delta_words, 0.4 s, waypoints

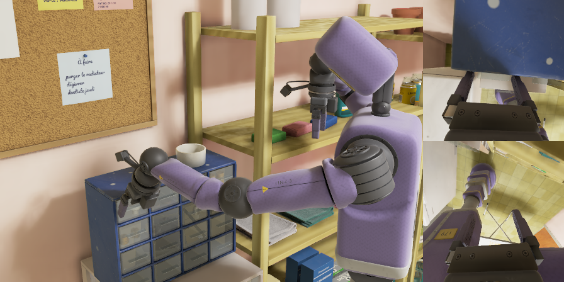R 280 358 1179, 0 100 0, 41 0 91, 68. L -192 514 1047, -34 84 42, 78 1 63, 68. Camera 779, 0 31 95, 100 1 0

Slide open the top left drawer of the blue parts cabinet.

R right 0 tipaway 0 L right 0 close 18
